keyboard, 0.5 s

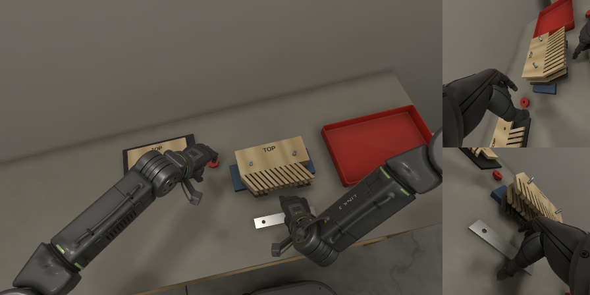R 88 783 163, 0 100 0, -19 0 98, 61, tips 13 -11 103, 12 89 104, 5 37 62, -8 33 56, -18 33 50. L -111 662 258, 0 100 0, -57 0 -82, 30, tips 12 -10 105, 13 -69 106, 5 -36 62, -8 -34 56, -18 -33 50. Base. Camera 814, -10 90 43, 99 11 0

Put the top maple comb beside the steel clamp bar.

R> r58 w1 k1 j5 x8 thumb 0 5 1 index 0 -6 2
